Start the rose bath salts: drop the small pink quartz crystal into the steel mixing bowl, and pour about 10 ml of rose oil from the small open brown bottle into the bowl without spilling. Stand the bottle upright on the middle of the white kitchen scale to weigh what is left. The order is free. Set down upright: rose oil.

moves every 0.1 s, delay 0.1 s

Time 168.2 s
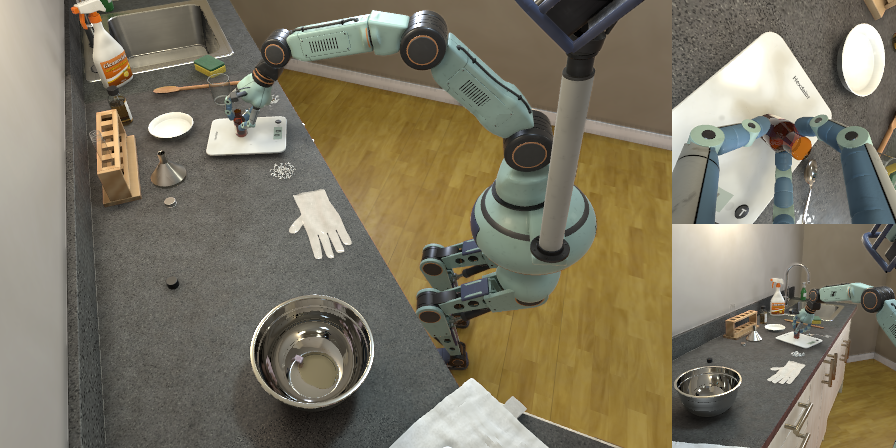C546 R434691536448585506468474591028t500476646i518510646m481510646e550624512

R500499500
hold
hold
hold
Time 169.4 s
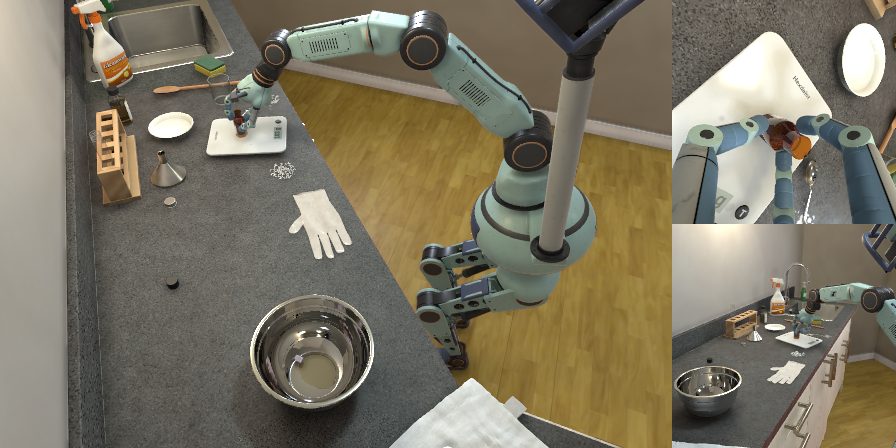C546 R434691536448585506468474591035t500472646i521512646m479512646e550624512

Rt500491500i511507500m488507500
Rm494504500
hold
hold
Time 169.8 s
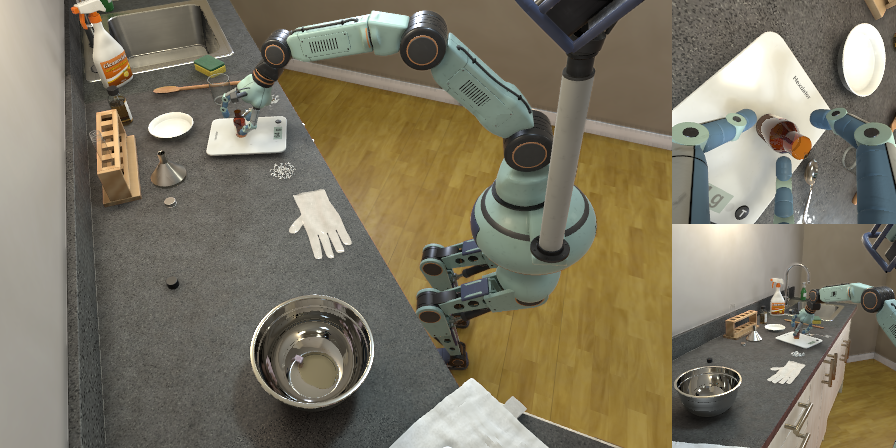C546 R434691536448585506468474591062t500461646i534519646m466519647e550624512

R501496500t500493500i506504500m494503500
R502490500
R505480500m495503500
R510470499t500498500i502501500
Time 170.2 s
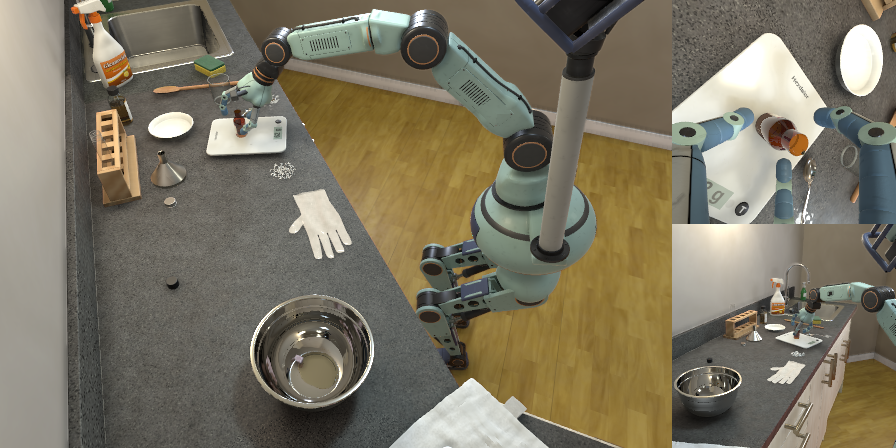C546 R434688536448585506468474591072t500455647i538522646m462522647e552622512

R515461498501500501500
R519456498501500502500
R521458498500500503500
R522462498500500503500
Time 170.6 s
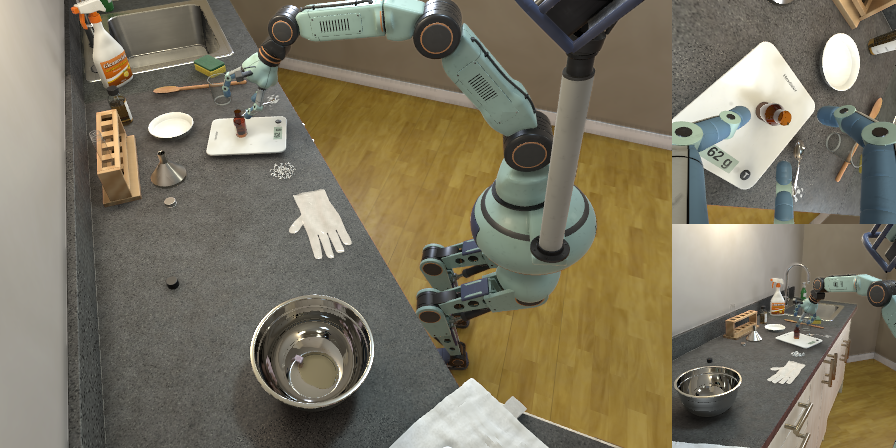C546 R441671535446584507469472591075t500455646i539523646m461523647e561612510

R519469498500500502500
R514478498500500501500
R508488499
R503496500500500500500
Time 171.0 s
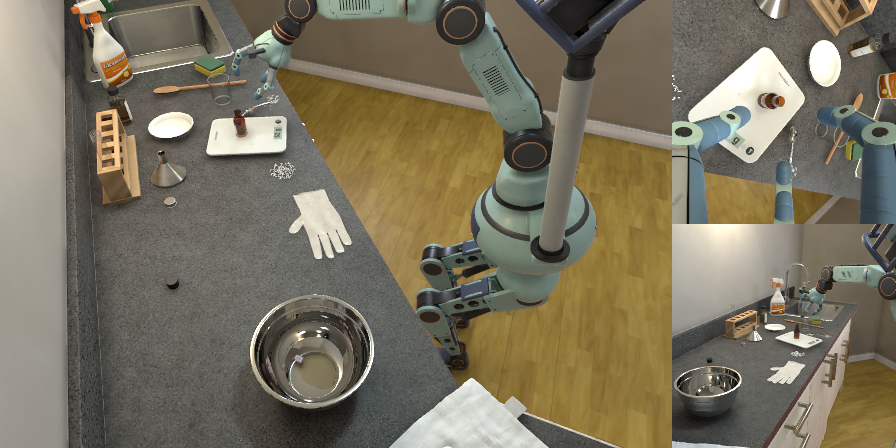C546 R448659534443582507470471591075t500455646i539523646m461523647e569606508

hold
hold
hold
hold
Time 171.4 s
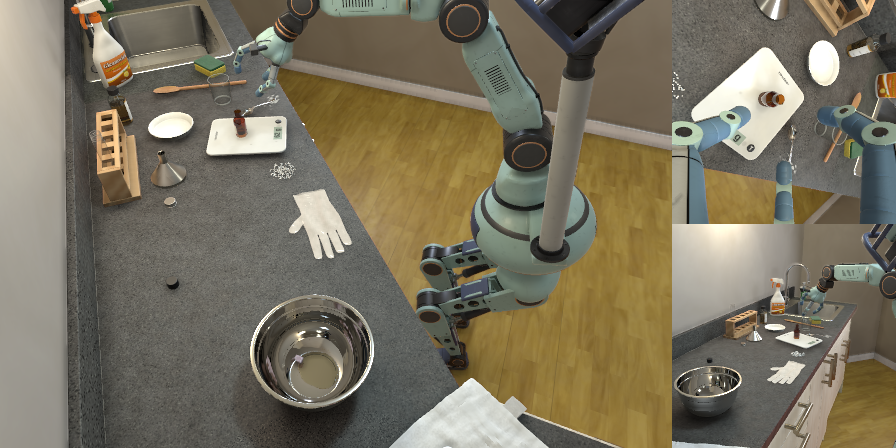C546 R449658534443582507470471591075t500455646i539523646m461523647e569606508

hold
hold
hold
hold
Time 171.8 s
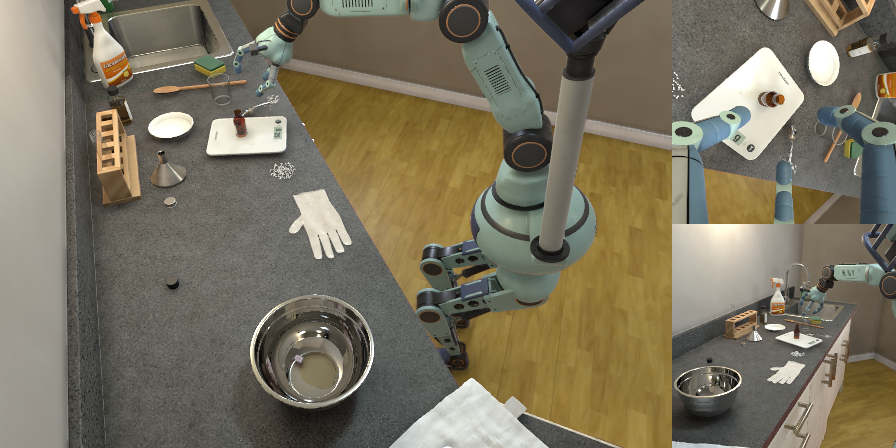C546 R449658534443582507470471591075t500455646i539523646m461523647e569606508

hold
hold
hold
hold
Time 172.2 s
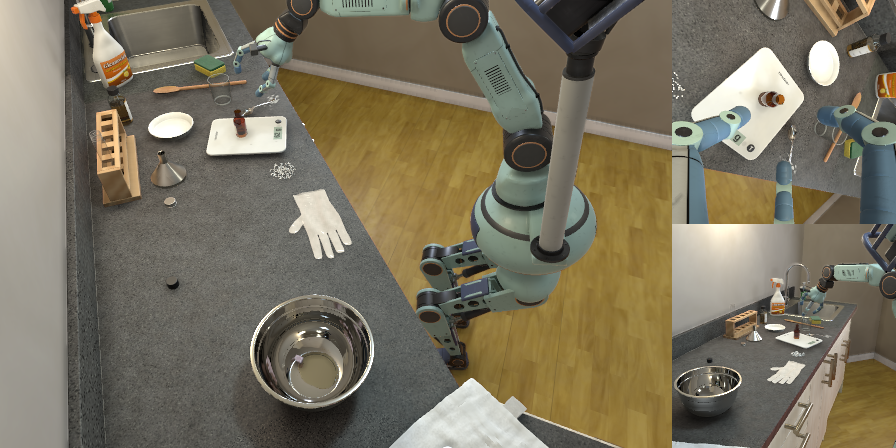C546 R449658534443582507470471591075t500455646i539523646m461523647e569606508

hold
hold
hold
hold
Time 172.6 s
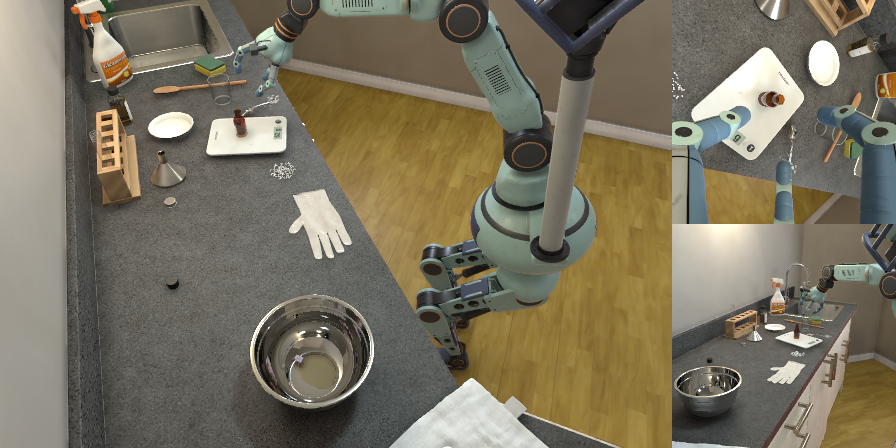C546 R449658534443582507470471591075t500455646i539523646m461523647e569606508

done
